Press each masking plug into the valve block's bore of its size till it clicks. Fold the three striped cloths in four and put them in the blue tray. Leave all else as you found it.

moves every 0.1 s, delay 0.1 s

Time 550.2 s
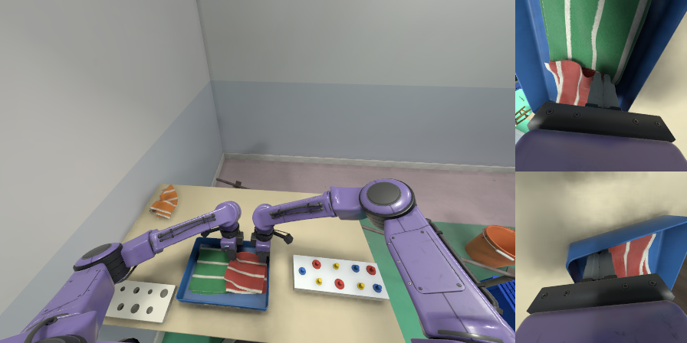C544 R504678310498595470491470405004e569576303 L475677313501595469508531595004e403617286 E503544

hold
hold
L500499500500500500514
L500498500
L500494502e500500500
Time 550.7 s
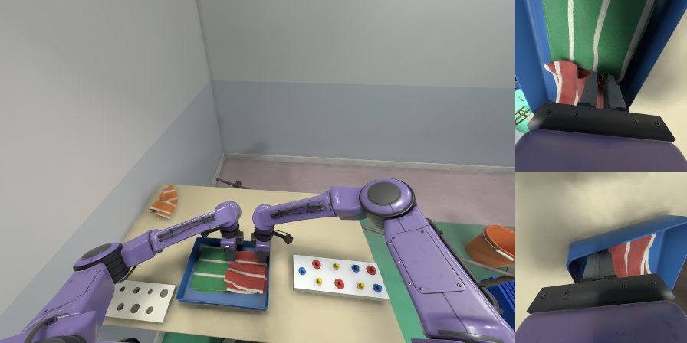C544 R504678310498596471491471405004e569575303 L475677313501595470508530595018e403617286 E503544

L500489504
L501482507
L501478509
L501476508
L501477506e500490507
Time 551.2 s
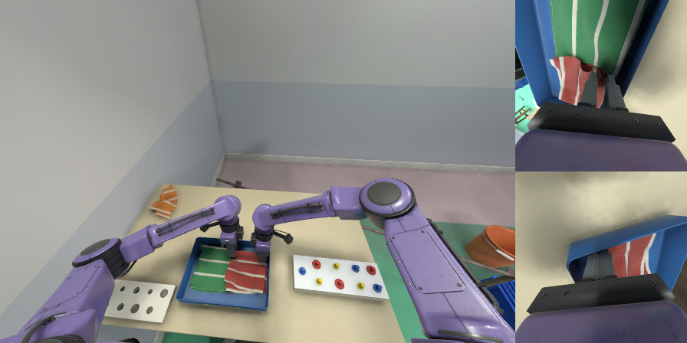C544 R504678310498596471491471405004e569575303 L475671316501595470508530595018e403614288 E503544

L500479503e499492505
L500482499
L500489498
L500495498
hold
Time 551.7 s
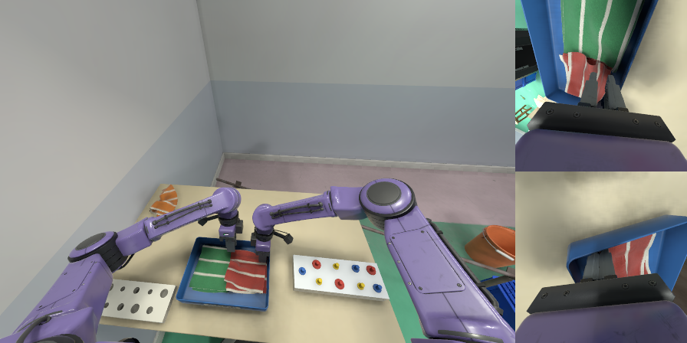C544 R504678310498596471491471405004e569575303 L475663316501595470508530595018e402610290 E503544

hold
L500500497501500500500
L500500493501500500495
L500501488502500499500
L499502485503500499493
L499503481504500499500e489505488
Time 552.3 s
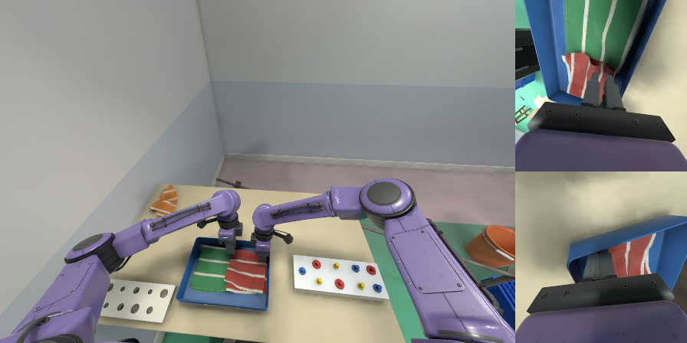C544 R504678310497596471491471405004e569575303 L475663313502596472509528596008e401610290 E503544

L499505478505500499500e488506486
L500508477506499498500e488508484
L500511478506499498500e489508484
L500515481505500498500e491509484
L500519484504500499503e494510485
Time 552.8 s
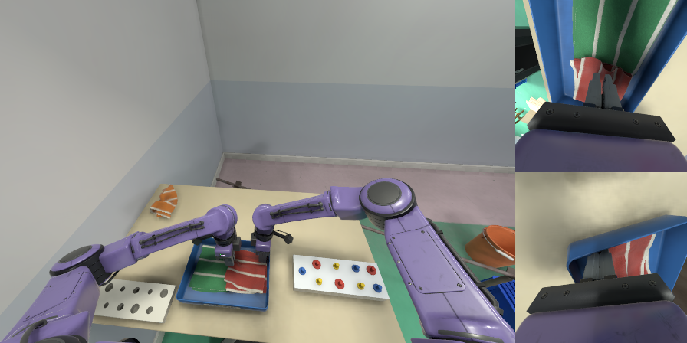C544 R504678310497596471491471405004e569575303 L475666304504598480508520598008e396613283 E503544

L500520489503500499503
L500519492503500499497
L500515495
L500511497
L500506499
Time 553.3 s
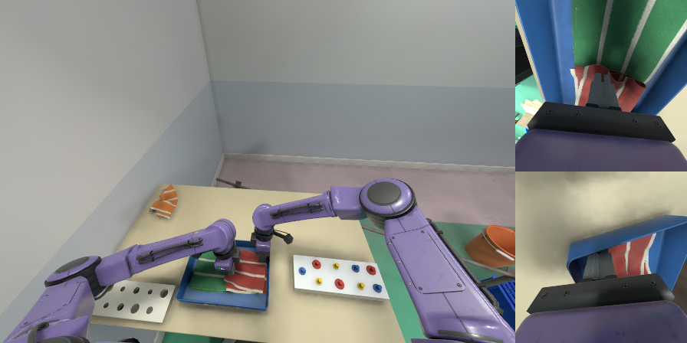C544 R504678310498596471491471405004e569575303 L475674299505599484509515598003e394617278 E503544

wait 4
L500500500
L500501500
hold
L500501499
hold
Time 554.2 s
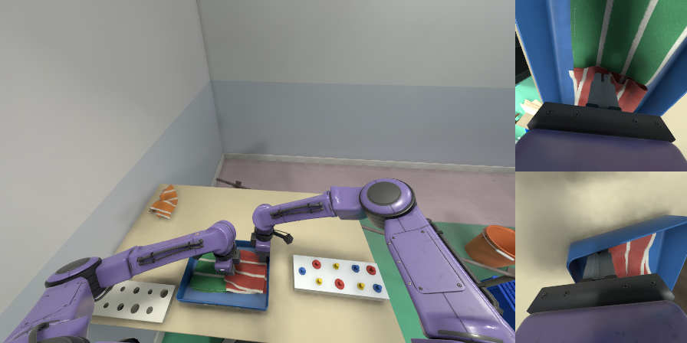C544 R504678310498596471491471405004e569575303 L475676299506599484509515598003e394617277 E503544

hold
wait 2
L501500496
L501499492
L501499489
L500499489
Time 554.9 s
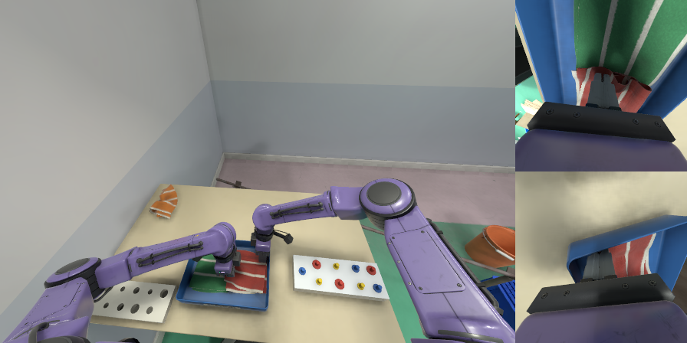C544 R504678310498596471491471405004e569575303 L475676297506599484509515598003e394617277 E503544

L500500489
L501500489
L501500489
L501499490
L500499493
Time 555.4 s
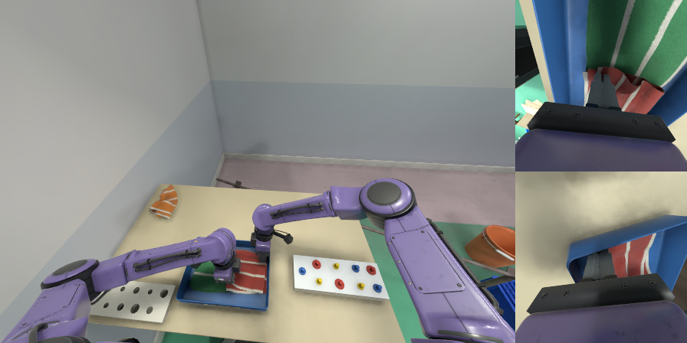C544 R504678310498596471491471405004e569575303 L475676293506599485509515598003e392617276 E503544

hold
L500500499
hold
hold
L501500505501500500500
L500500510
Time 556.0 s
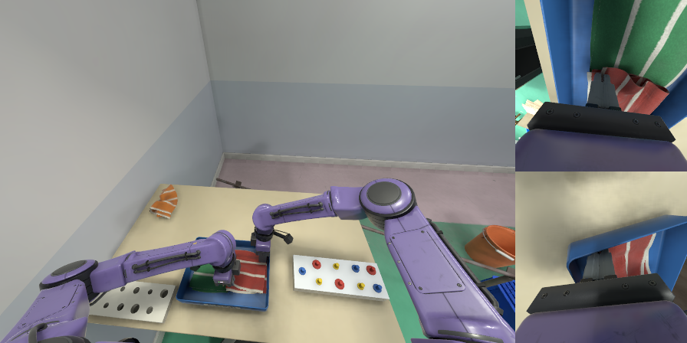C544 R504678310498596471491471405004e569575303 L475675291506599484509515598003e392617276 E503544

L500500514
L500500514501500500500
L501500510
L500500505
hold
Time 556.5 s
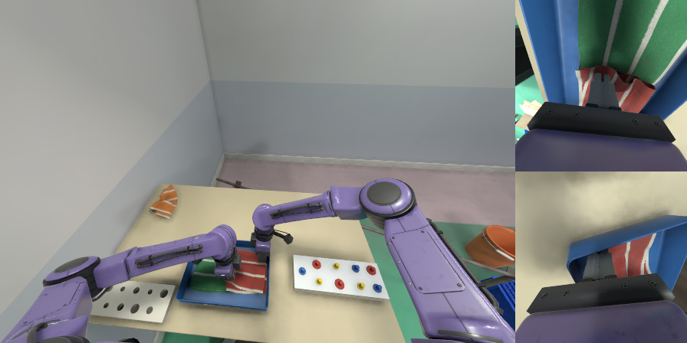C544 R504678310498596471491471405004e569575303 L476676296506599486509514599003e393616277 E503544

hold
hold
L500502500e500504497
L500503500
L500505499
L500504500
